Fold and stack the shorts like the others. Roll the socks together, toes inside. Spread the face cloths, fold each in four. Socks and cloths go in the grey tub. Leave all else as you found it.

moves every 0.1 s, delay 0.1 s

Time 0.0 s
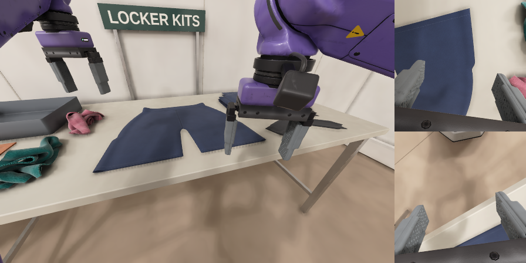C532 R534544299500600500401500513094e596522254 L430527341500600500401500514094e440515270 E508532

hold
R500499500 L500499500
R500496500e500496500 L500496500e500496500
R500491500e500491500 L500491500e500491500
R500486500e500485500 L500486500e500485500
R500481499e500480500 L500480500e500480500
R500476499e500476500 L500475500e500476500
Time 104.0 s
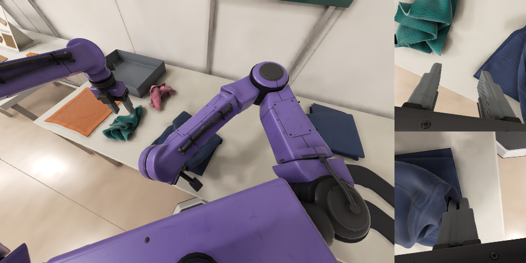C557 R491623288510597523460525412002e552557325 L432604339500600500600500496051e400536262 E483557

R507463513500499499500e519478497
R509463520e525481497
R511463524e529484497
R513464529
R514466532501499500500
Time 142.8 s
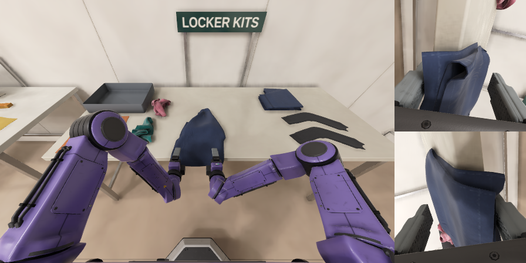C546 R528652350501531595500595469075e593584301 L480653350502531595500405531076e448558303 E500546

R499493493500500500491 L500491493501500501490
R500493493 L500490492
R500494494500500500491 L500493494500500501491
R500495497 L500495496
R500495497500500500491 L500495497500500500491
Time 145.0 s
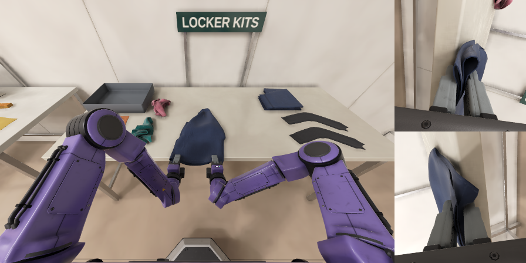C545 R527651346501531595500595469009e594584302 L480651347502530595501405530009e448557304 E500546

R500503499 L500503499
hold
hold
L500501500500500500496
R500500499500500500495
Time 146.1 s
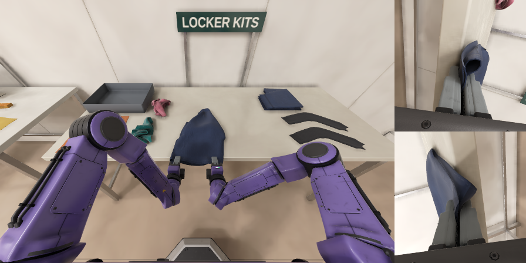C545 R527652346501531595500595469008e594585302 L480652347502530595501405530008e448558304 E500546

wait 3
R500487501498500500500 L500487501498500500500
R500473502497500500500 L499473502496500500500
R500456504495500500500e515469496 L499456504495500500500
R501448505495500500500e518465493 L499448505494500500500e482444475
R501443507494501500500e519462490 L500444507494499500500e479443470
R501443509494500500500e518462488 L500443509494499500500
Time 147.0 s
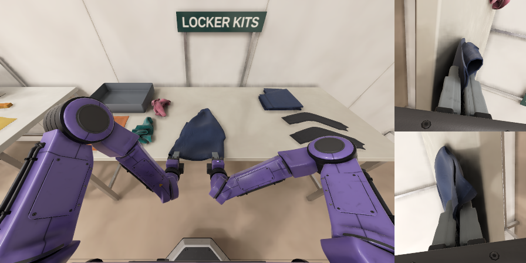C545 R528638347501536593500593464008e600573300 L480638348502536593501407536008e443540297 E500546

R500443511493500500500 L500443511493500500500
R501442514493500500500 L500442513493500500500
R501441516492500500500 L501441515492500500500
R501440517492500500500e511467484 L501440517493500500500
R500440519492500500500e509471485 L501440519492500500500
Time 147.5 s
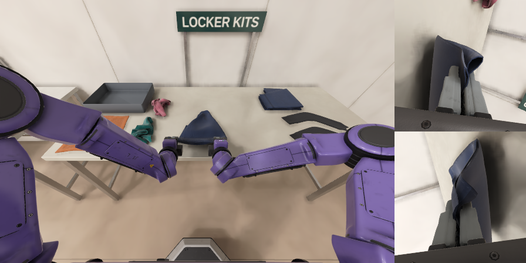C545 R528614353501545589500589455008e605557294 L480615353501545589501411545008e435520280 E500546

R501440520493500501500e507475486 L500440520492500500500
R500441520493500501500e502476488 L500440520492500500500e495477462
R500441519493500500500e500478490 L501440519493500500500e485488473
R500442518493500500500e496479492 L502441518494501500500e474499486
R500442517494500500500e494481494 L501443517495501500500e473503493
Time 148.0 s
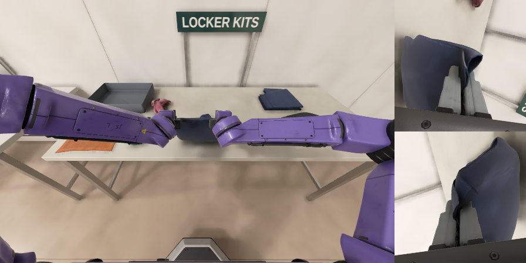C545 R528588362501555583500583445008e606548289 L480588362501555583501417555008e429512266 E500546

R500442517e493481495 L500443517496501500500e480503495
R500440517497500500500e490482496 L499441517497500500500e488501496
R501438516498500500500e488482497 L501439516497500500500e493502498
R501437516498500500500e485482498 L501437516e496502502
R500437516498500500500e482483499 L501438516498500501500e500503505
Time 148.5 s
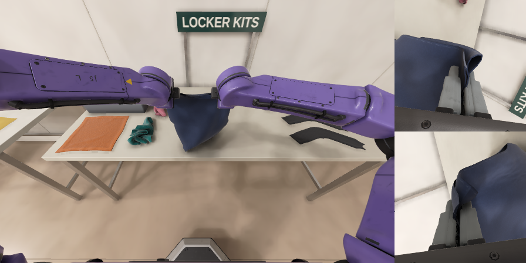C545 R528566368501560580499580440008e602540287 L480566368501559581501419559008e423514264 E500546

R500438517e480483500 L500439517498500500500
R500442516498500500500e478484501 L500442516498500500500
R501445515e477485502 L500446515498500500500
R501451512498500500500e476487502 L501451512498500500500
R500457511 L501457511
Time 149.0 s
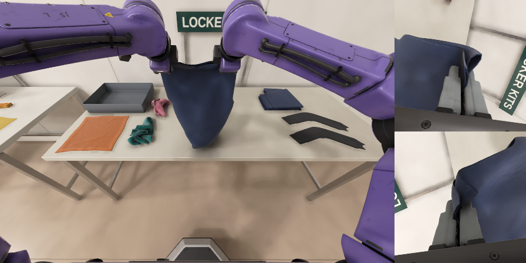C545 R528542375501562578500578438008e593534288 L480542375501562579501421562008e426515268 E500546

R500465508498500501500 L500465509498500500500
R500473506 L500473507
R500483504499500500500 L500484504
L500492501
L500497500500500500500
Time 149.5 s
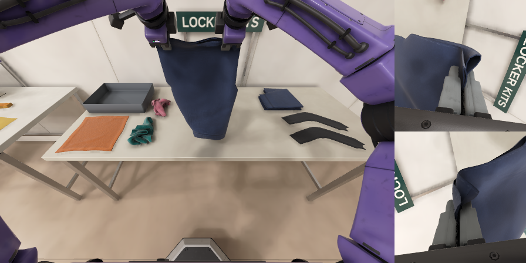C545 R528530378501564577499577436008e586530288 L480530378501564577501423564008e430515271 E500546

R500499499
hold
hold
hold
L500500499
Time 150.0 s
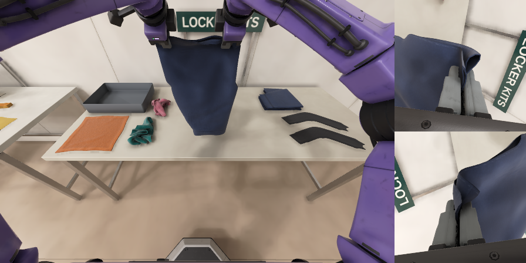C545 R528530378501564577499577436008e586530288 L480529378501564577501423564008e430515271 E500546

hold
hold
hold
hold
hold
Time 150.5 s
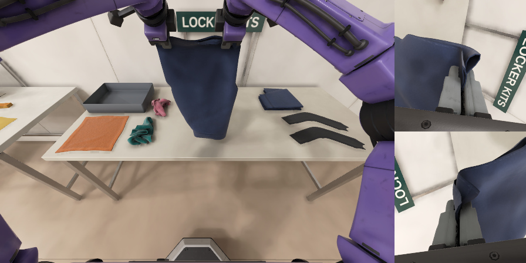C545 R528530378501564577499577436008e586530288 L480529378501564577501423564008e430515271 E500546

hold
hold
hold
hold
hold
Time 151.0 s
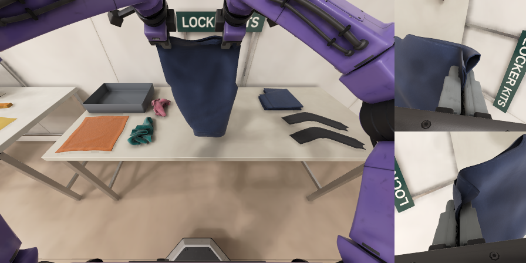C545 R528530378501564577499577436008e586530288 L480529378501564577501423564008e430515271 E500546

hold
hold
hold
hold
hold
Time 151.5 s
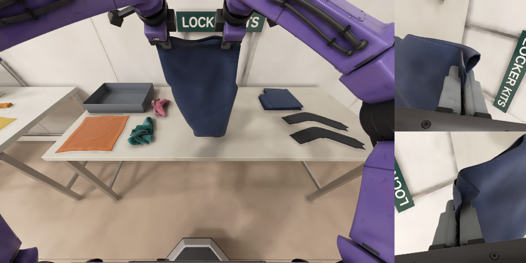C545 R528530378501564577499577436008e586530288 L480529378501564577501423564008e430515271 E500546

hold
hold
hold
hold
hold
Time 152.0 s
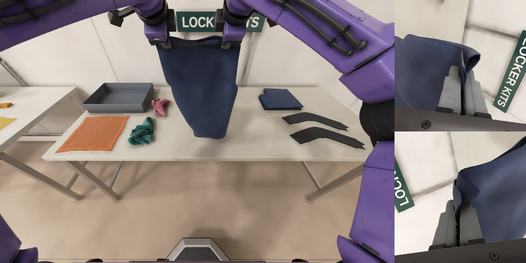C545 R528530378501564577499577436008e586530288 L480529378501564577501423564008e430515271 E500546

hold
hold
hold
hold
B505500500
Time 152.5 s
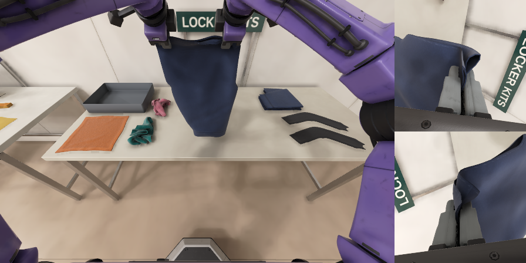C545 R528530378501564577499577436008e586530288 L480529378501564577501423564008e430515271 E500546

B516500500
L500500501499500500500 B531500499
B544500498
B554500497
B561500497
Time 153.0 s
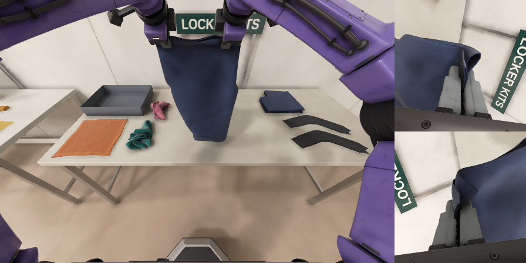C545 R528529378501564577499577436008e587531292 L480529378501564577501423564008e431515275 E500546

B566500497
B567500497
B564500497
L500500500 B558500497
B549500497
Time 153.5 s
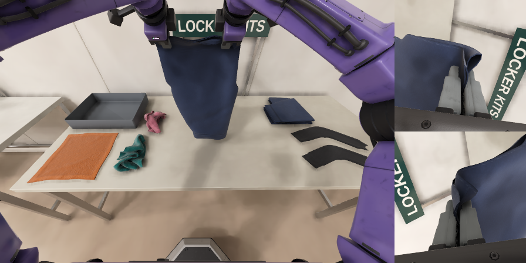C546 R528530378501564577499577436008e586530287 L480530378501564576501424564008e431515270 E500546

B538500498
B524500499
hold
hold
hold
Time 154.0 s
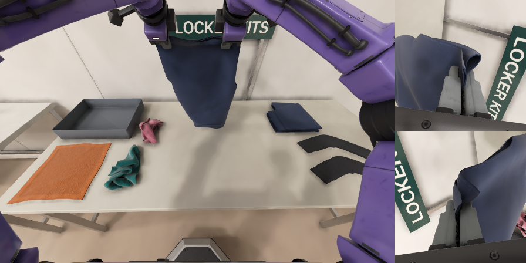C546 R528530378501564576499576436008e586530287 L480530378501565576501424565008e431515270 E500546

hold
hold
hold
hold
hold
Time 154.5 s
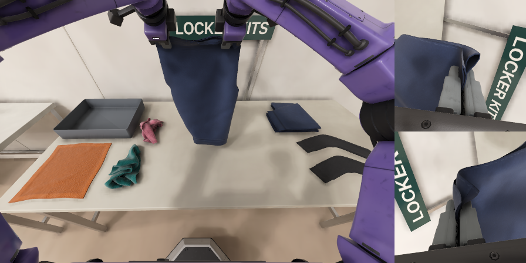C546 R528530378501564577499577436008e586530287 L480530378501564577501423564008e431515271 E500546

hold
hold
hold
hold
hold
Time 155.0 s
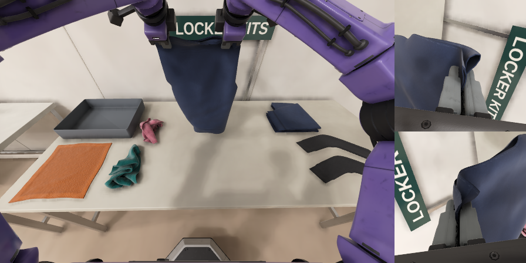C545 R528530378501564577499577436008e586530288 L480529378501564577501423564008e431515271 E500546

hold
hold
E500507
R500500500 E500523
E500536
